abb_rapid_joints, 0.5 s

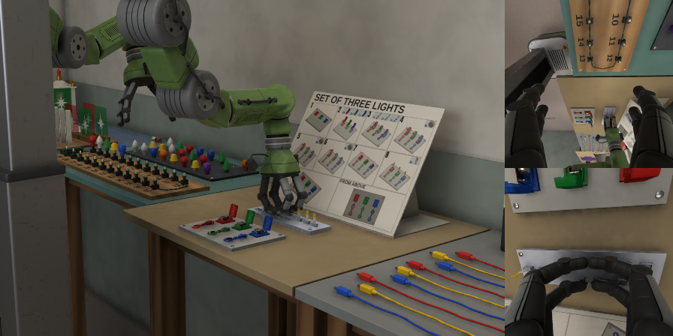R joints -11 6 14 67 135 112 71, 471 -156 14, -5 -16 -99, 9 98 -17, 0, tips 18 -8 130, 18 6 130, -18 11 131, -18 -11 131. L joints 25 -29 75 59 133 156 -93, 401 261 201, -6 -37 -93, 99 -14 -1, 126, tips 18 74 147, 18 -74 147, -18 -74 147, -18 74 147. Torso joints 843. Base. Camera -715 -1334 489, 66 72 -21, 73 -68 0
T_ROB_R: MoveAbsJ [-11.5,5.7,14.3,66.6,135.2,111.5,70.8], vmax, fine, tool0;
T_ROB_R: g_MoveTo 0.0;
T_ROB_R: Set_thumb [18.4,-7.6,130.0];
T_ROB_R: Set_index [18.4,5.9,129.7];
T_ROB_R: Set_middle [-18.4,11.1,130.6];
T_ROB_R: Set_ring [-18.4,-11.1,130.7];
T_ROB_L: MoveAbsJ [24.9,-29.4,75.3,59.0,133.0,156.1,-92.9], vmax, fine, tool0;
T_ROB_L: g_MoveTo 126.1;
T_ROB_L: Set_thumb [18.4,74.0,146.6];
T_ROB_L: Set_index [18.4,-74.1,146.5];
T_ROB_L: Set_middle [-18.4,-74.1,146.5];
T_ROB_L: Set_ring [-18.4,74.1,146.5];
Set_torso [843.3];
Set_base [0.0,0.0,0.0];

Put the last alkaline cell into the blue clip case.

T_ROB_R: MoveAbsJ [-11.5,3.3,18.0,69.8,131.8,118.0,66.7], vmax, fine, tool0;
T_ROB_R: g_MoveTo 0.2;
T_ROB_R: Set_thumb [18.4,-7.0,129.2];
T_ROB_R: Set_index [18.4,3.9,128.2];
T_ROB_R: Set_middle [-18.4,7.1,128.6];
T_ROB_R: Set_ring [-18.4,-6.1,128.2];
